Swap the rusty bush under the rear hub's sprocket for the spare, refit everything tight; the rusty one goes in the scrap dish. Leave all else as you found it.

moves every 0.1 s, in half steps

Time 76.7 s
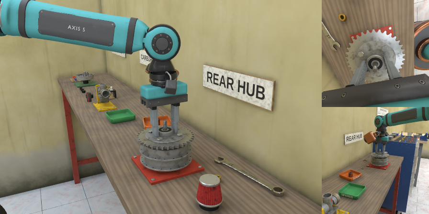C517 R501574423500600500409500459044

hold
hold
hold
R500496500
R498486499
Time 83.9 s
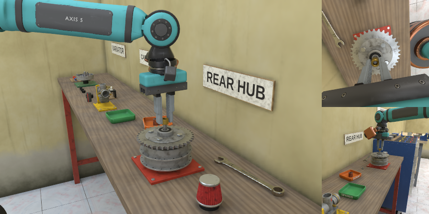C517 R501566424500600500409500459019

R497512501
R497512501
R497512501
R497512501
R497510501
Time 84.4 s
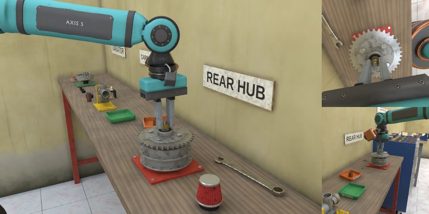C517 R501570424500600500409501459019

R497506501
hold
hold
R497500501500500500513
hold
hold
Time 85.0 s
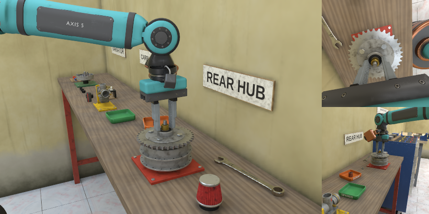C517 R501571424500600500409500459032

hold
R498494499
R498482499
R499466502
R501444513
R502434529
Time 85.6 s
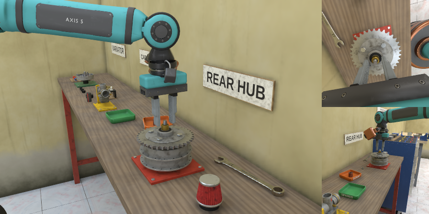C517 R501567424500600500409501459032

R506462560
R510506590
R515548608
R515564612
R513570611
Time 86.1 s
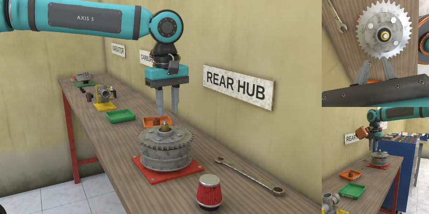C517 R504567442500600500409500459032

R513572607
R511576593
R509576572
R504568544
R502552521
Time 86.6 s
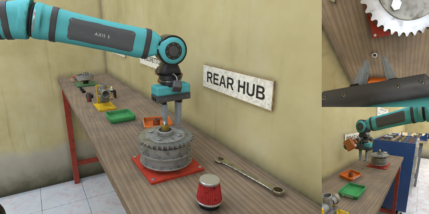C517 R507584461500600500409500459032

R498528504
R498512499
hold
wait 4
R501498498
hold
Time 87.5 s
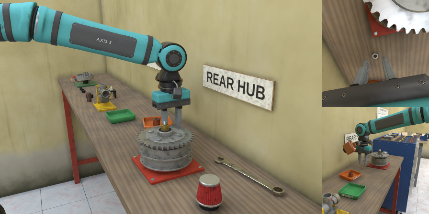C517 R507588461500600500409500459032

hold
R498498499
hold
R497500501
R497506501
R498516499
R498530499
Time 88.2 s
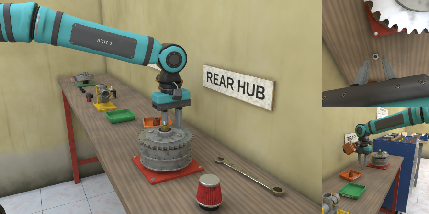C517 R507589461500600500409500459032

R498538499
R498538499
R498528499
R496516498
hold
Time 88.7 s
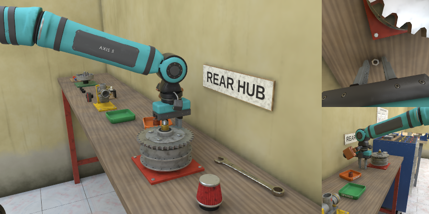C517 R507596461500600500409500459032

R498500499500500500500
hold
R500498500500500500468
hold
hold
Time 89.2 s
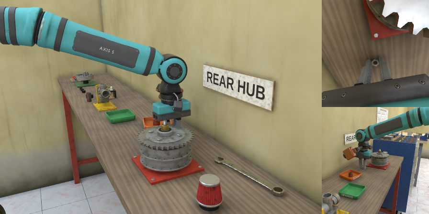C517 R507597461500600500409500459019

hold
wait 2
R498482499
R498464499
R496434494
R494414484
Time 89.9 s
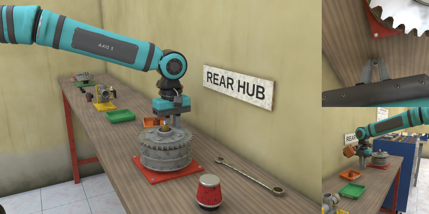C517 R507592461500600500409500459016

R493400462
R490402439
R486408413
R483418396
R480424386
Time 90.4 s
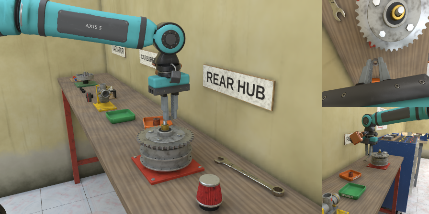C517 R505572447500600501409501459016

R481428385
R482436390
R484452401
R488484432
R494512465
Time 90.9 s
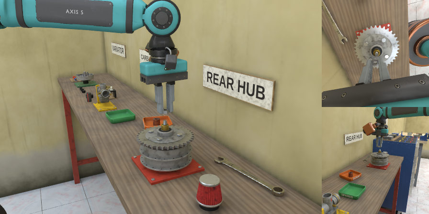C517 R502560426500600501409501459016

R498522490
hold
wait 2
R497498501
hold
hold
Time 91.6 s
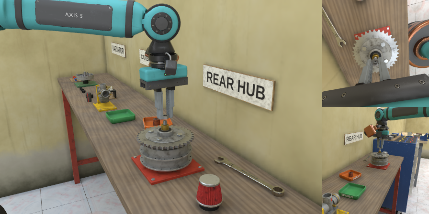C517 R501563424500600500409500459016

R497498503
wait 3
R498498499
R498500499
R498502499
R497506501
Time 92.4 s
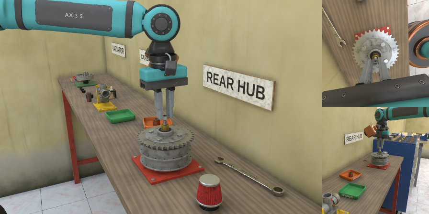C517 R501563424500600500409500459016

R497510501
R497512501
R498512499
hold
hold
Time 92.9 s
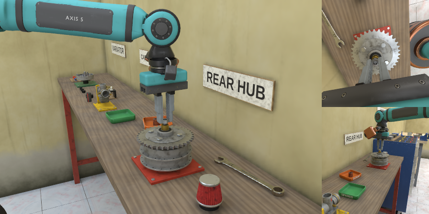C517 R501566424500600500409500459016

R497500501500546500500
R497500501500592500500
R497502501500628500500
R498502500500636500500
R498502500500638500500
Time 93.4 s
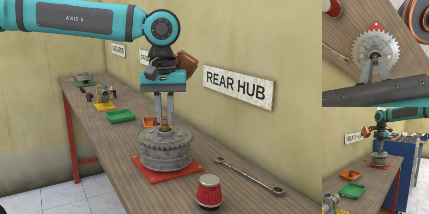C517 R501566424500600500400500510016

R498502500500638500500
R497502499500638500500
R497502500500638500500
R497502500500638500500
R497500501500638500500
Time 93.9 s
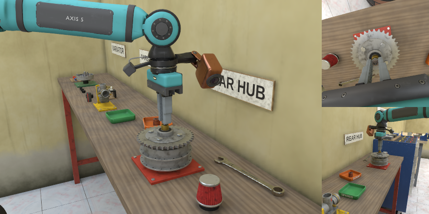C517 R501566424500600500467500595016

R497500501500638500500
R496500500500638500500
R496500500500638500500
R496500501500638500500
R496500500501638502500
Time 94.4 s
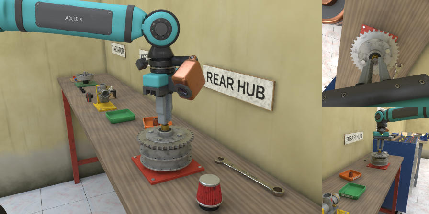C517 R501566424501600500565499576016

R497500500500638503500
R497500500500638503500
R497500501499638502500
R498500501500638500500
R496500502500638502500
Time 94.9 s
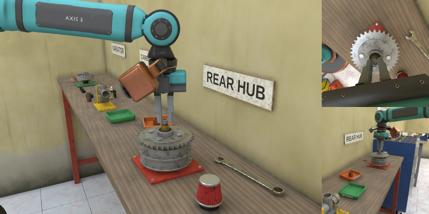C517 R501566424501600500600499494016

R496500501500638502500
R496500501501638502500
R498500501503638501500
R497500500503630500500
R497500501502592501500
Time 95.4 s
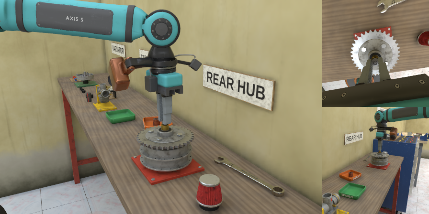C517 R501566424500600500537500407016

hold
R498500501500514500500
hold
hold
R498498500
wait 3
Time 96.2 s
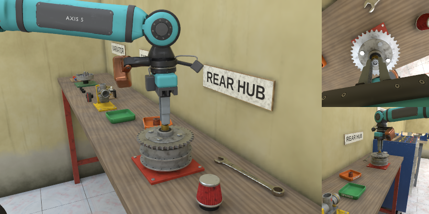C517 R501566424500600500517500401016

R498498502500500500510
R498498502500500500509
hold
hold
R498496500500496500500
R498498500500464500500
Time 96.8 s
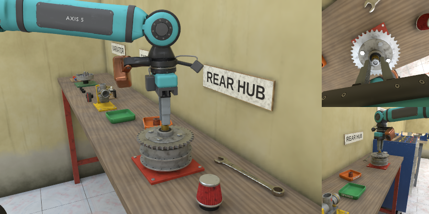C517 R501566424500600500518500402025

R498500500500422500500
R498500500500386500500
R497498501500368500500
R497498501500364500500
R497498500500362500500
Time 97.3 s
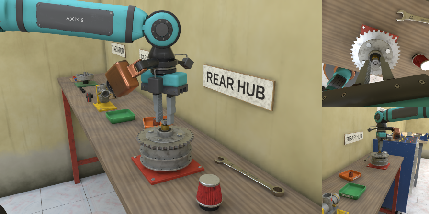C517 R501566424500600500581500442025

R497498500500364500500
R498496501499362498500
R498496500500362498500
R498496502500362498500
R498498502500364500500
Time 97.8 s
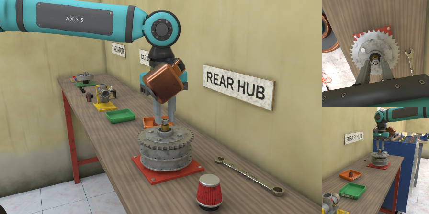C517 R501566424500600500587500550025

R497498501500364500500
R497498500498364499500
R497498500500362497500
R497496499501362497500
R498496501502362499500
